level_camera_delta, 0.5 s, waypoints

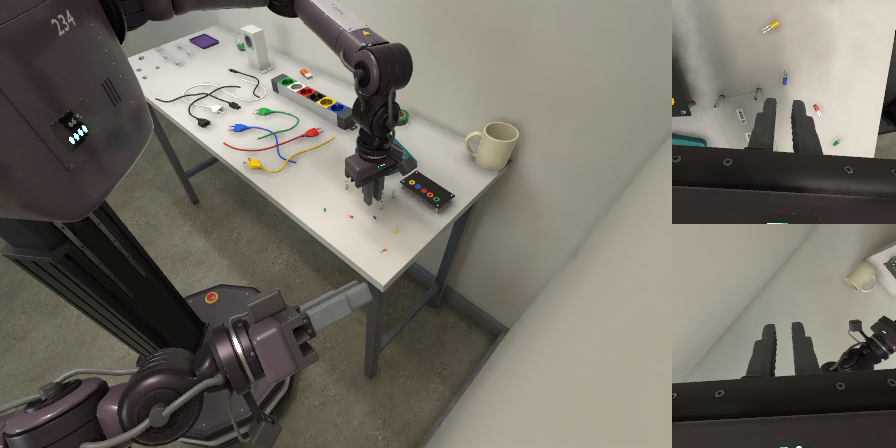R 5 352 191, 86 6 50, -37 75 55, 15. L 55 554 538, 0 100 0, -85 0 -53, 15. Camera 1416, -4 77 64, 100 5 0

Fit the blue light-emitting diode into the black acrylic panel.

R500500502500499498500 L499503499500501500500
